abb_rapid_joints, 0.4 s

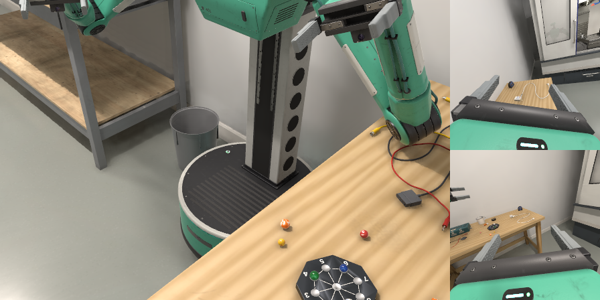R joints 41 34 -27 120 -106 48 -9, 591 -66 305, 48 87 -13, 88 -48 3, 110. L joints 1 48 50 138 -133 72 -7, 457 540 395, 98 21 -7, 16 -89 -43, 110. Torso joints 599. Camera 984 846 655, -55 -55 -62, -71 71 0
T_ROB_R: MoveAbsJ [41.3,34.4,-27.4,120.3,-106.5,48.3,-9.4], vmax, fine, tool0;
T_ROB_R: g_MoveTo 110.0;
T_ROB_L: MoveAbsJ [0.7,48.4,49.8,138.2,-133.2,72.3,-7.0], vmax, fine, tool0;
T_ROB_L: g_MoveTo 110.0;
Set_torso [599.2];

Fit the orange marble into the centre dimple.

T_ROB_R: MoveAbsJ [41.4,34.4,-27.5,120.2,-106.5,48.4,-9.4], vmax, fine, tool0;
T_ROB_L: MoveAbsJ [0.9,48.8,48.4,137.7,-132.9,73.1,-5.6], vmax, fine, tool0;
